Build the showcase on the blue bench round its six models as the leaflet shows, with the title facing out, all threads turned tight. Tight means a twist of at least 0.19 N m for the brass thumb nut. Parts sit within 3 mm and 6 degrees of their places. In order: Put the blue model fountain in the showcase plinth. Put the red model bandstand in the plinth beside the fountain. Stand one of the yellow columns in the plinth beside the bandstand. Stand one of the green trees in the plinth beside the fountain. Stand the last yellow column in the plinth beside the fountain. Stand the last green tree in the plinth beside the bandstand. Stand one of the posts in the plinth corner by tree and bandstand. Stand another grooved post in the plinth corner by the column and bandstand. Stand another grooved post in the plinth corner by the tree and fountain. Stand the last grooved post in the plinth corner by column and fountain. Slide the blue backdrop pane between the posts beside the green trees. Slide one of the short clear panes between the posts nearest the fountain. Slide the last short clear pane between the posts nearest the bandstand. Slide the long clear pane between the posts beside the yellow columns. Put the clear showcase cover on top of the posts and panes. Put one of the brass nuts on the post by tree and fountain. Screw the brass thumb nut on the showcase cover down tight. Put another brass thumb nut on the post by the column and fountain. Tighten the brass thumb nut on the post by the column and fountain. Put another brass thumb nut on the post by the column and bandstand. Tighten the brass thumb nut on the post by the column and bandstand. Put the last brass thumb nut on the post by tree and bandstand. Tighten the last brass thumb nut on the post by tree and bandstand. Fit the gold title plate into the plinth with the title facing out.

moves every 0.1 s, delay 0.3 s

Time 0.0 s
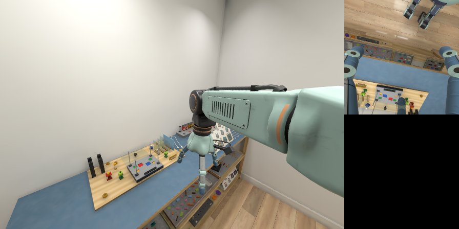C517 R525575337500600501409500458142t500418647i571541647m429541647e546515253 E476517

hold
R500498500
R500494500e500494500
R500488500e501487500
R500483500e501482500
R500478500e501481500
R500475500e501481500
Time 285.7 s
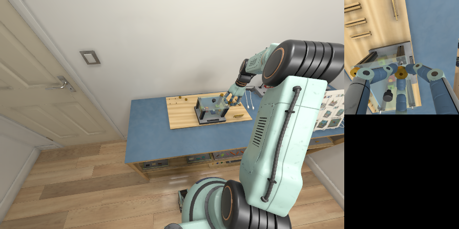C553 R599638386500600500444500417019t500483646i514509646m483508646e573534315 E493553

R501505499
R501506499
R500506499
R500505500i488492493m515493492
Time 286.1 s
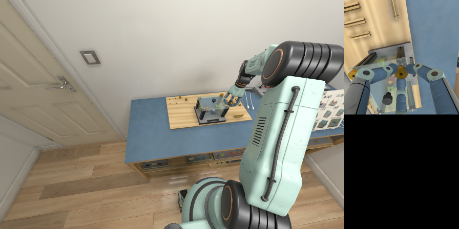C553 R599641386500600500444500417019t500483646i514509646m483508646e574535316 E493553

R500504500
R500504500
R500505500
R500505500
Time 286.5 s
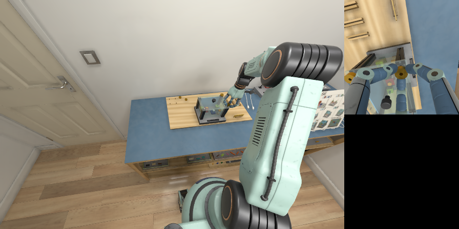C553 R599643386500600500444500417019t500483646i514509646m484509646e574536317 E493553

R500504500
Rt499511495i486492492m515491492
Rt499513494i484491491m517490491
R500500500t499515493i482490489m519489489
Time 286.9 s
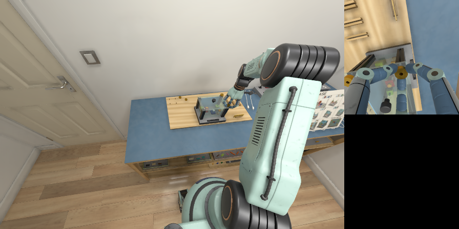C553 R600645386500600500444500417018t500483646i514508646m484509646e574536318 E493553

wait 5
R499500500500508500500t499510496i487493494m513492494
R500500500500519500500i488494494
R500500500500536500500
R499501500500550500500
R499501500500556500500i486493493m513491493
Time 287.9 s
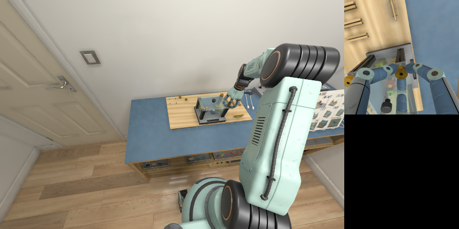C553 R599644386500600500437500423019t500483646i514508647m484509646e574536317 E493553

R499501500500558500500t499512494i485492491m515490491
R499501500500557499500t499513493i483491490m516490490
R499501500500557499500t499514493i482491490m517489490
R499500501500557500500
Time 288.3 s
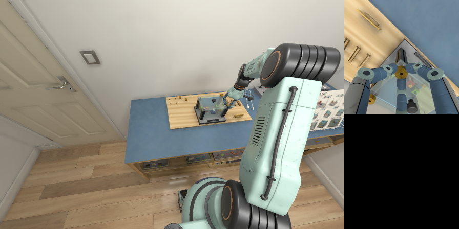C553 R599644386500600500401500486019t500483646i514508647m484509646e574536317 E493553

R499500501500559500500
R499501501500559500500
R499500501500557500500
R500500501500558500500
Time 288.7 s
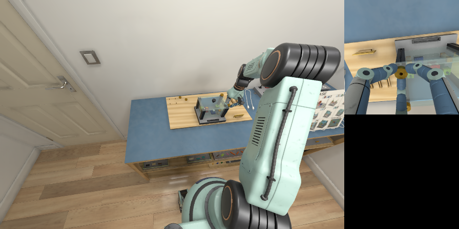C553 R599644386500600500426500567018t500483646i514508646m484508646e574536317 E493553

R500501501500559500500
R500500501500557499500
R500500501500558499500
R500501501500558500500
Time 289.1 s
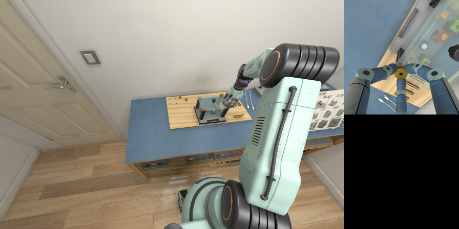C553 R599645387500600500503500600018t500483646i514508646m484508646e574536318 E493553

R500500501500557500500
R500500501500558500500
R500501501501557499500
R501501500500558499500t499513494i484491491
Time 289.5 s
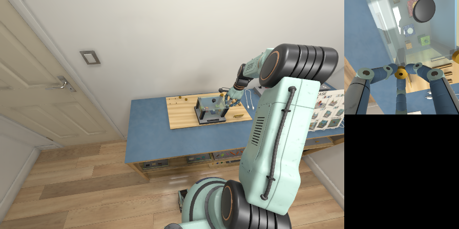C553 R599645387500600500579500562018t500483646i514508646m484508646e574537318 E493553

R501500500500558500500
R501501500500559500500
R500500500500558499500
R500500500500559499500
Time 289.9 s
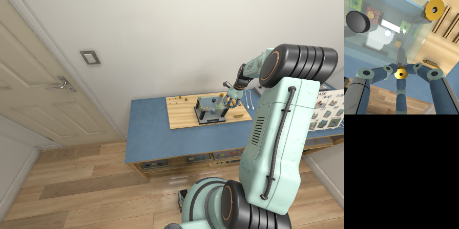C553 R599645387500600500598500481018t500483646i514508646m484508646e574537318 E493553

R500501500500558499500
R500501500500558500500
R500500500500553500500
R500500500500533499500
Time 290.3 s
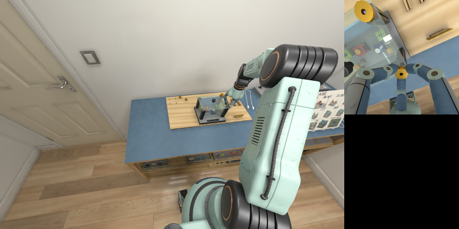C553 R600645387500600500547500412018t500484646i514508646m484509646e574537318 E493553

hold
R500501500500502500500t499511495i486493493m516490491
Rt499512494i484492491m517489489
Rt499510495i487493493m514491492
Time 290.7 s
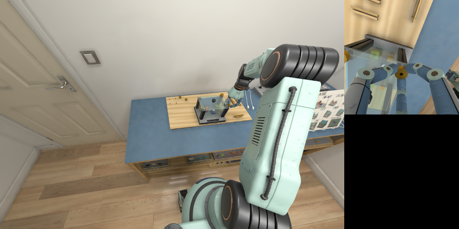C553 R600645387500600500487500401018t500484646i514508646m484509646e574537318 E493553

R500501500500498500500t500503499i495498498m505497498
R500500500500493500500t500499500i501500500m499501500
R500500500500475500500t500497500i503501500m497502500
R500501500500455500500t500496500i504502500m497502500
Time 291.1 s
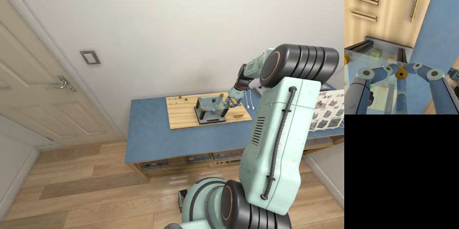C553 R600645387500600500487500401018t500483646i514509646m484509646e575537318 E493553

R500501500500446500500
R500500500500445501500
R500500500500446501500t500499500i502501500
R500500500500446500500t500499500
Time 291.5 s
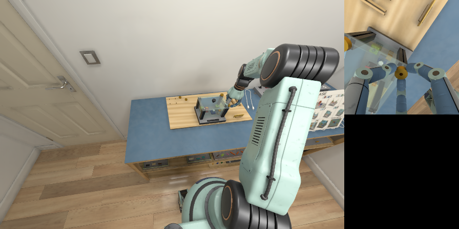C553 R600645386500600500534500406026t500479646i517510647m481510646e574537318 E493553

R500500500500445500500
R500499500500445501500t500499500
R500500500500445501500
R500500500500446500500
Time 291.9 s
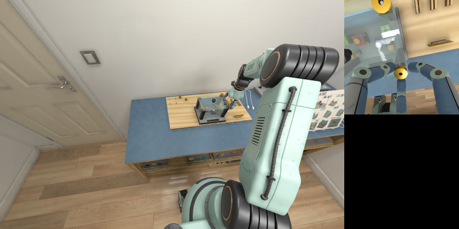C553 R600645386500600500592500461029t500478646i519511647m480511647e574536318 E493553

R500500500500445500500
R500500501500445500500
R500500500500444501500
R500500500500445501500
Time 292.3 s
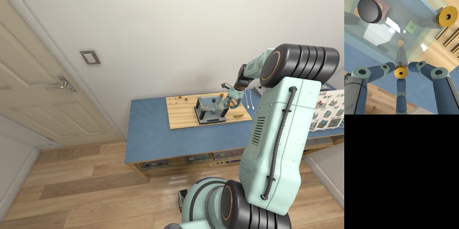C553 R600645386500600500591500541030t500477646i519511647m480511647e574536317 E493553

R500500500500446500500
R500500500500445500500
R500500500500445500500
R500500500500446500500
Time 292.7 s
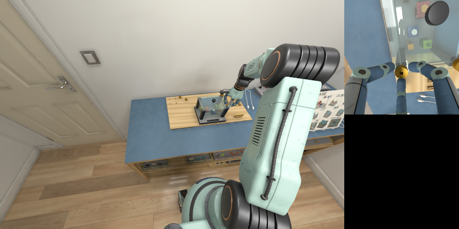C553 R600645387500600500531500595030t500477646i519511647m480511647e574536317 E493553

R500500500500445500500
R500500500500444500500
R500500500500445500500
R500500500499445500500
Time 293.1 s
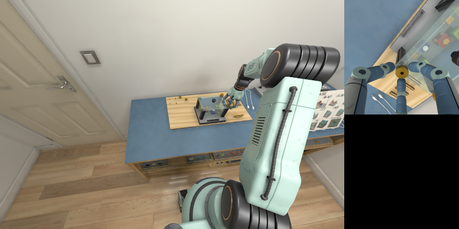C553 R600645387500600500451500587030t500477646i519511647m480511647e574536317 E493553

R500500500499446500500
R500500500500445500500
R500500500500445501500
R500500500500444501500
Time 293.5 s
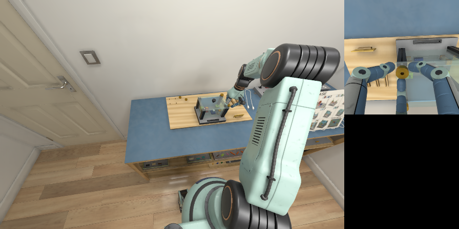C553 R600645387500600500402500522030t500477646i519511647m480511647e574537318 E493553

R500500500500446500500
R500500500500448500500
R500500500500468500500
R500500500500489500500
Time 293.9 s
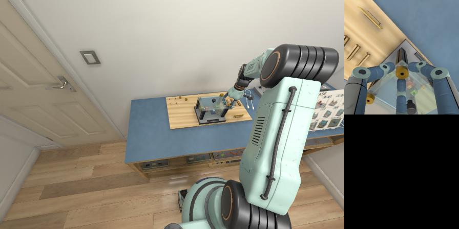C553 R600645387500600500418500443030t500477646i519511647m480511647e574537318 E493553

hold
hold
R499500500500501500500t500505500i496497500m504498500
R499499500500503500500
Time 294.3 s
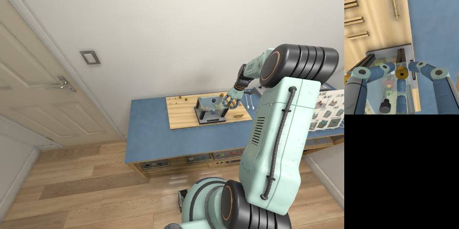C553 R600645387500600500446500416030t500477646i519511647m480511647e574537318 E493553

R499499500500505500500i495497500m505498500
R500500499500507500500t500505500i495497500m505498500
R500500499500512500500t500499500i499500500m505498500
R500500500500521500500t500505498i493497497m506496497
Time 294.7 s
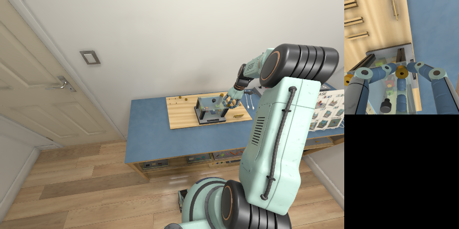C553 R599645387500600500443500418022t500481647i517509647m483509647e574536318 E493553

R500501500500536500500t500510495i487494493m512492493
R500501500500549500500t500511495i486493492m511492492
R500500500500556500500t500511495i485494492m512492493
R500500500500557499500t500512495i484493492m513491492
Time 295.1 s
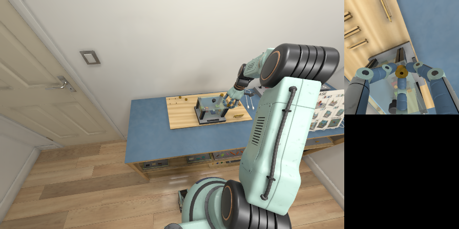C553 R599645386500600500419500442020t500482647i516508647m485509647e574536318 E493553

R500500500500557499500t500513494i483493491m515489491
R500499500500557500500i482493490m516488490
R500499500500557500500t500513493
R500500500500557500500
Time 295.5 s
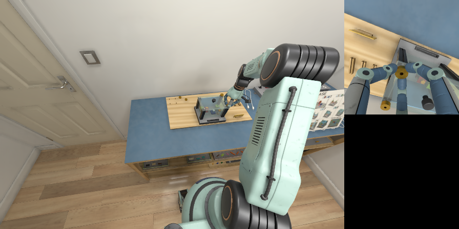C553 R599645386500600500403500523018t500483646i515507646m486509646e574536318 E493553

R500500500500557499500
R500499500500557499500
R500499500500557500500
R500499500500557500500
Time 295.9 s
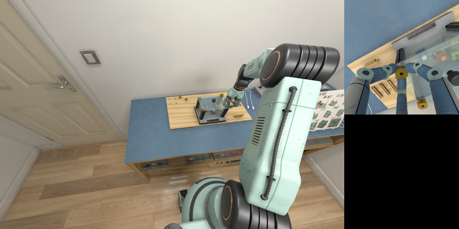C553 R599645386500600500454500589018t500483646i515507646m485509646e574536318 E493553

R500499500500558500500
R500499500500558499500t500513494i482494490m515487490
R501499500500557499500
R500499500500557500500
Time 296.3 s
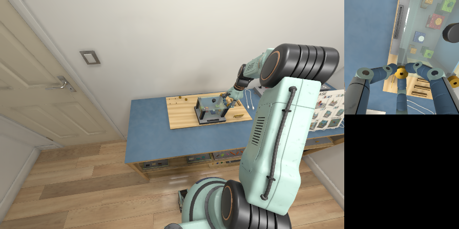C553 R599645386500600500538500593018t500483646i515507646m485509646e574536317 E493553

R500499500501558500500
R500499499500558499500
R500499499500557499500
R500500499500557500500
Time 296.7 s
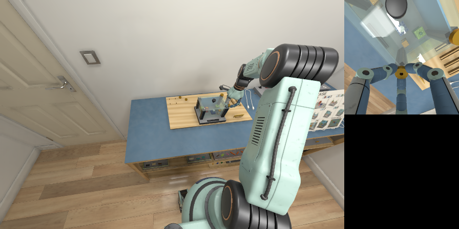C553 R599645387500600500595500532018t500483646i514508646m485508646e574536317 E493553

R500499499500558500500
R500499499500558500500
R500499499500557499500
R500499499500557499500
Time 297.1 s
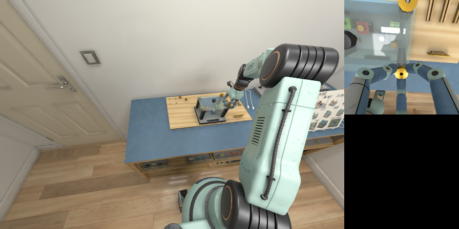C553 R599645386500600500586500448018t500483646i514508646m485508646e574537318 E493553

R499499500500558499500
R499499500500553500500
R499499500500533500500
hold
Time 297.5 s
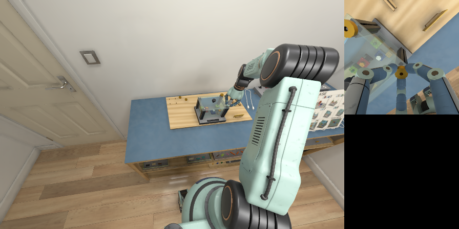C553 R599645386500600500516500401018t500483646i514508646m485508646e574536318 E493553

hold
R499499500500500500500
hold
Rt500510496i487495494m512490493
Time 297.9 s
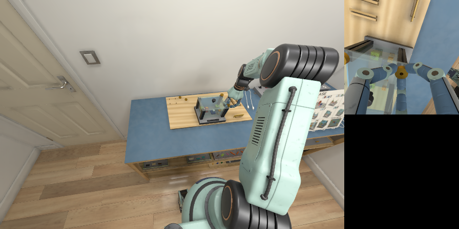C553 R599645386500600500487500401018t500483646i514508646m485508646e574537318 E493553

R499499500500498500500t500503499i495498498m504497498
R499499500500492500500t500499500i501501500m499501500
R500500500500474500500t500497500i502502500m497502500
R500500500500455500500t500497500i503502500m497502500
R500500500500447500500
